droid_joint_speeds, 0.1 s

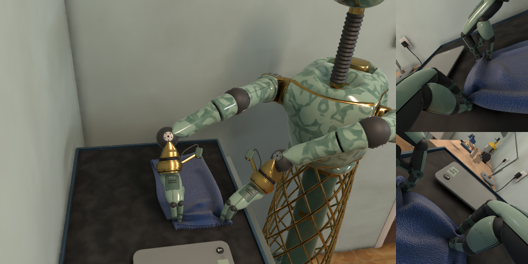R joints 105 -3 -42 45 87 -65 -81, 549 -186 17, -2 11 -99, 79 61 5, 1, tips 13 27 105, 14 45 106, 5 38 53. L joints 113 -5 51 85 60 36 -63, 473 -92 14, 9 -32 -94, -99 9 -12, 0, tips 13 -37 105, 13 -52 105, 6 -38 53. Torso joints 720. Camera 1099 211 708, -71 -46 -54, -57 82 5

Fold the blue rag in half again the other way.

[0.20, -0.05, -0.01, 0.21, -0.04, -0.08, -0.04, 1.00, 0.000, 0.000, 0.000, 0.000, 0.000, 0.000, 0.000, 0.000, 0.000, 0.18, 0.03, 0.05, 0.09, 0.19, 0.02, -0.10, 1.00, 0.000, 0.000, 0.000, 0.000, 0.000, 0.000, 0.000, 0.000, 0.000, 0.001]
